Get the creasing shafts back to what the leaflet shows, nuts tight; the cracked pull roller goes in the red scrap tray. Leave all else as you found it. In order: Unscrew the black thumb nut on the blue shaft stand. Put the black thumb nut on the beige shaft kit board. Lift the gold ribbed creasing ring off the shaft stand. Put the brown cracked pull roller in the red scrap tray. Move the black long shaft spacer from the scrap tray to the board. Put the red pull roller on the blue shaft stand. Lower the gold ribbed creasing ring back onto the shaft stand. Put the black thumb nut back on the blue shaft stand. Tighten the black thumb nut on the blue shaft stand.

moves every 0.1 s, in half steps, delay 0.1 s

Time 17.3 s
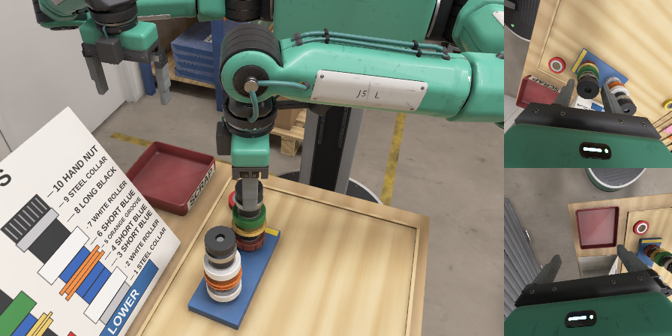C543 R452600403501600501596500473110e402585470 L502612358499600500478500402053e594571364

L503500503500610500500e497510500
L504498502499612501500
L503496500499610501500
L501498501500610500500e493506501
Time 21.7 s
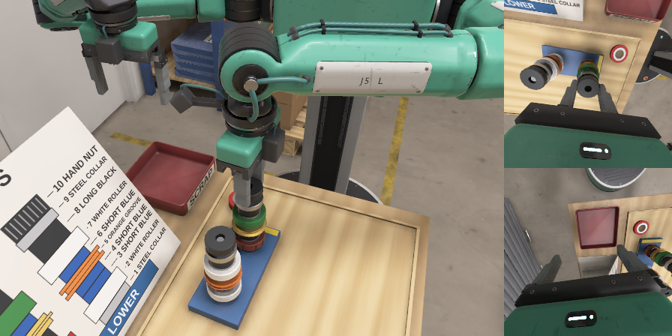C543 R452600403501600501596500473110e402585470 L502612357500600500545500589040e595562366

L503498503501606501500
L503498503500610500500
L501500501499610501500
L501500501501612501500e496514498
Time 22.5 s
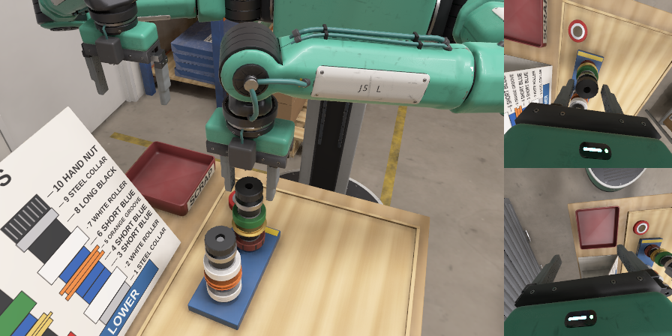C543 R452600403501600501596500473110e402585470 L502612358499600500587501450054e595568364

L504498502500610500500
L503500503500610500500e494510500
L501498501499612501500
L501498501499612501500
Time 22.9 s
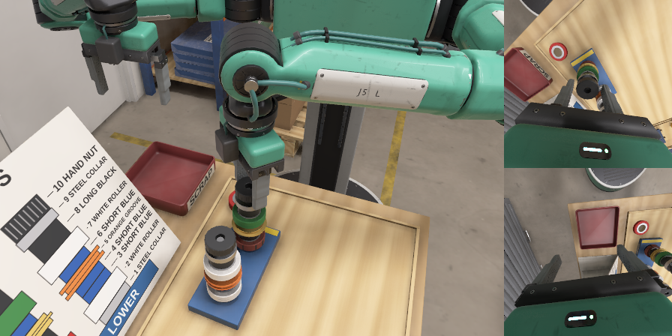C543 R452600403501600501596500473110e402585470 L502612357500600500522500402054e595570364

L503498503500612500500e494512500
L503498503500610500500
L501498501500612500500
L501498501499612501500e494506500
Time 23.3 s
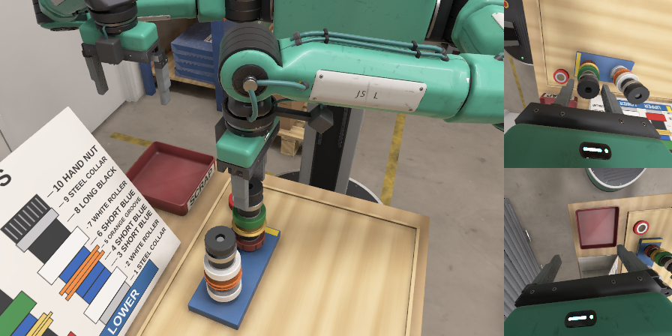C543 R452600403501600501596500473110e402585470 L502612357500600500442500419054e594573364

L504498502499610501500
L504498502499610501500
L504500502500612500500e494508500
L501498501500612500500
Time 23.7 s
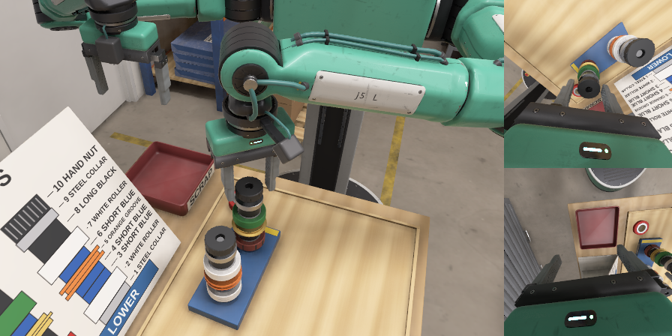C543 R452600403501600501596500473110e402585470 L502612357499600500401499489054e594574364

L501498501500610500500
L503498503500610500500e496504501
L504498502500606503500
L503498500500596503500
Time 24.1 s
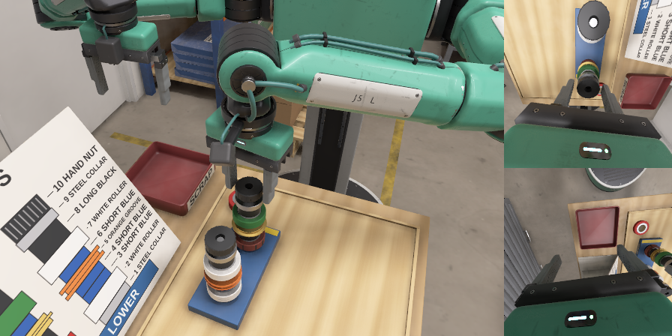C543 R452600403501600501596500473110e402585470 L502612358500600500425500566054e594575364

L503498500500560500500
L501498501500514500476
L503498503500460500500e499492501
L503498503500418500500
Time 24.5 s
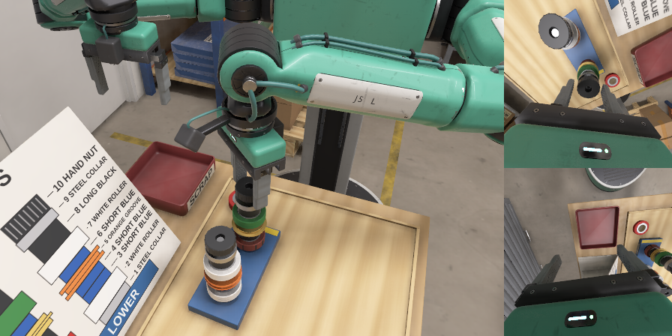C543 R452600403501600501596500473110e402585470 L501612357500600500448499586040e594575364

L504498502500396500500
L504498502500390500500
L504498502499388499500e499494501
L504498502501388499500
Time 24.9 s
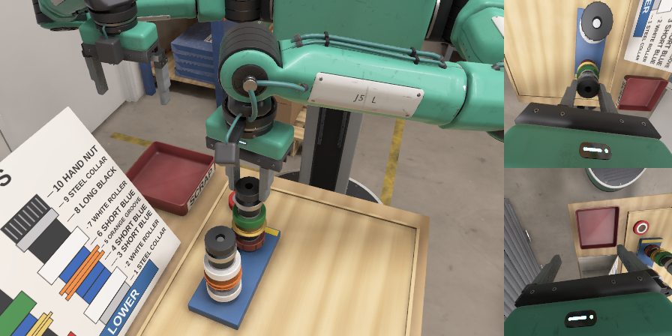C543 R451600403501600501596500473110e402585470 L501612357499600500403499525040e594574364

L504498502501390499500e497490503
L504498502500388497500
L506498500501390499500
L506498500501390499500
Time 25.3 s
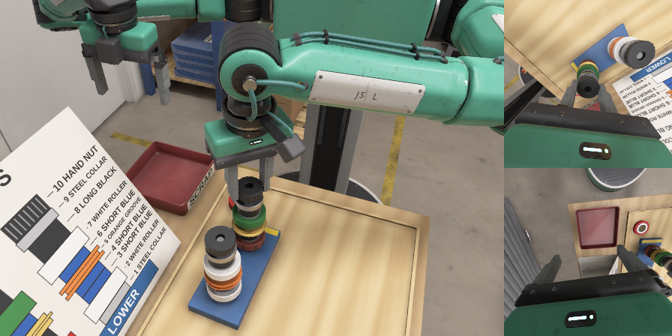C543 R451600403501600501596500473110e402585470 L501612357499600500417499445040e594573364

L506498500501390499500e499492501
L507498502501388499500
L507498502501388499500e494488503
L507498502501388499500
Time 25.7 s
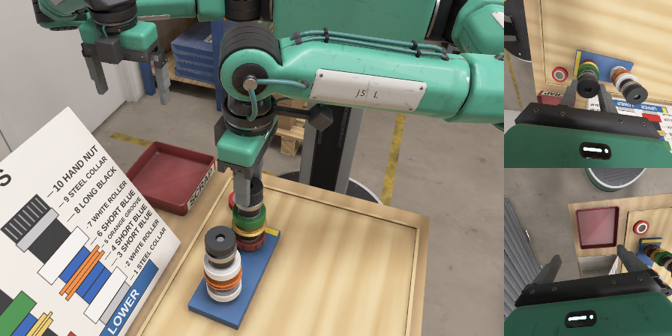C543 R451600403501600501596500473110e402585470 L501612357499600500485499401040e595570364

L506498503501388499500
L506498503503388497500e494494503
L506498503503388500500
L506498503503390500500e497490503
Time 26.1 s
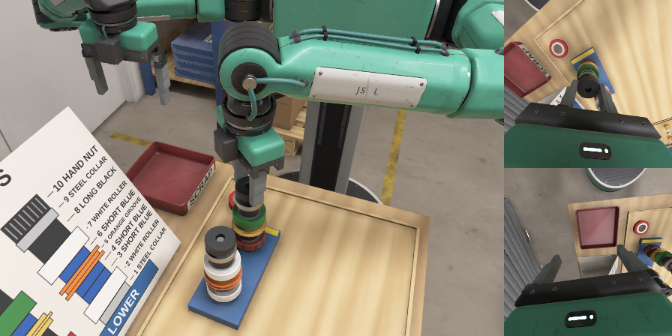C543 R452600403501600501596500473110e402585470 L501612357499600499563500423040e595568364

L506498503503390500500
L506498503503390500500
L506498503503390500500e500488503
L506498503503388500500
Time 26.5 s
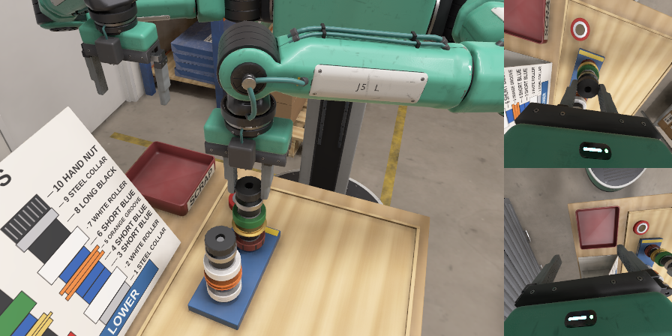C543 R451600403501600501596500473110e402585470 L501612357500600499600500495040e595565365

L506498503501388501500
L506498503501390501500e500490503
L504498504501392501500
L504498504501402501500
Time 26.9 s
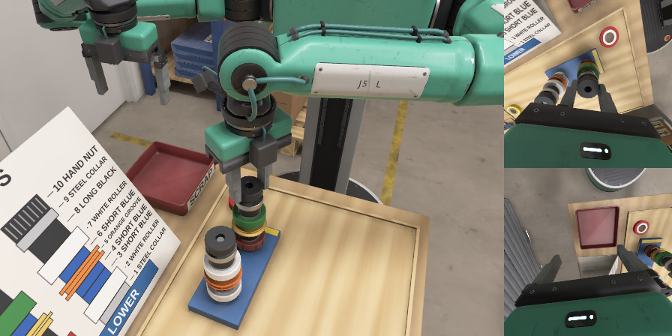C543 R451600403501600501596500473110e402585470 L501611357500600500571500570040e595563366

L503498503500440500500
L504498502500480500500
hold
hold
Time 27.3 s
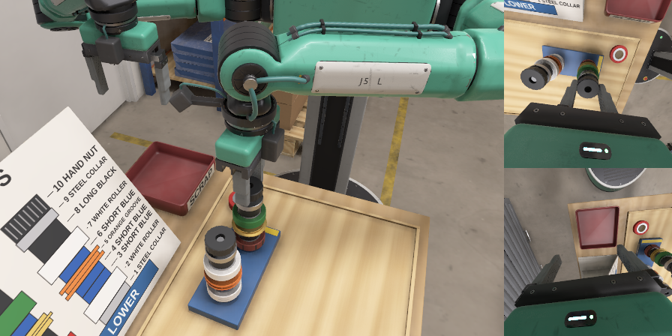C543 R452600403501600501596500473110e402585470 L501611357500600500541500591040e595562366

hold
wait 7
L503498503500534500514
L503498503500572500513
L503498503501594501500
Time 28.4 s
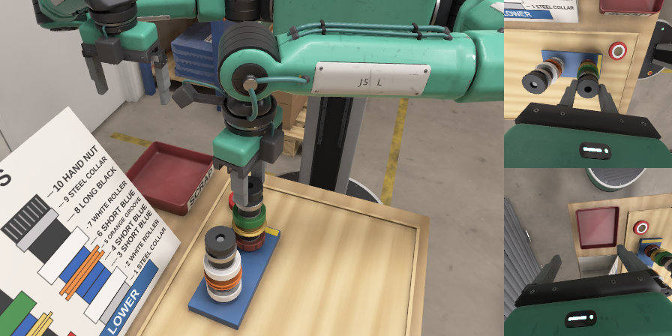C543 R452600403501600501596500473110e402585470 L502611357500600500563500578054e595564365

L504498502500606503500e499516496
L504498502499610501500
L501498501500612500500e492512500
L501498501500612500500
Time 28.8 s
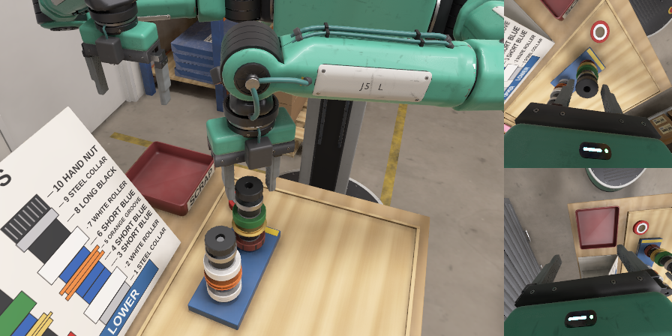C543 R452600403501600501596500473110e402585470 L502611357499600500600500508053e595567365

L501498501500612500500
L503498503499610501500e496510498
L503500503499610501500
L504498502500610500500
